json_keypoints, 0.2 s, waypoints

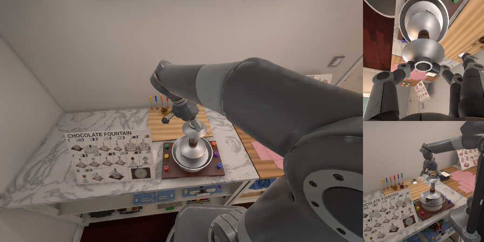R 454 120 332, 23 -35 -91, 86 51 2, 40, tips 0 -33 176, 30 101 174, 0 30 178, -30 97 176. Base. Camera 21 160 782, 70 3 -71, 4 -100 0
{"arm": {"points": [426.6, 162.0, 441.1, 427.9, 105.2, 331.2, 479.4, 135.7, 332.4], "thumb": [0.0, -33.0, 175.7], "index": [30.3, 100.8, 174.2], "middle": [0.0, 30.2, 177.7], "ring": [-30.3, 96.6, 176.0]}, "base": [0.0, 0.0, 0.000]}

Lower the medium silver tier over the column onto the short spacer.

{"arm": {"points": [426.6, 162.1, 432.0, 434.2, 109.0, 322.3, 473.2, 132.1, 323.2], "thumb": [0.0, -18.8, 171.8], "index": [30.3, 101.3, 173.9], "middle": [0.0, 7.8, 170.9], "ring": [-30.3, 96.2, 176.1]}}
